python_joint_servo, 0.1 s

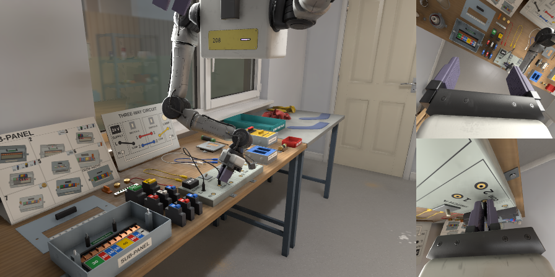R joints 14 7 -99 87 -16 -95 122, 179 23 858, 50 -21 -84, 40 92 0, 10. L joints 104 35 -84 112 -76 71 4, 468 40 1447, 12 -43 -89, -96 -27 0, 94. Torso joints 769. Base. Camera 1057 553 1336, -79 -54 -29, -56 83 0
right.servo_j([0.236, 0.127, -1.732, 1.521, -0.271, -1.660, 2.127])
right.gripper.move(0.010)
left.servo_j([1.810, 0.611, -1.473, 1.954, -1.328, 1.247, 0.073])
left.gripper.move(0.094)
torso.move(0.769)
base.move(0.000, 0.000, 0.000)

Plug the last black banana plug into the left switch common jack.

right.servo_j([0.231, 0.128, -1.729, 1.492, -0.259, -1.623, 2.123])
right.gripper.move(0.000)
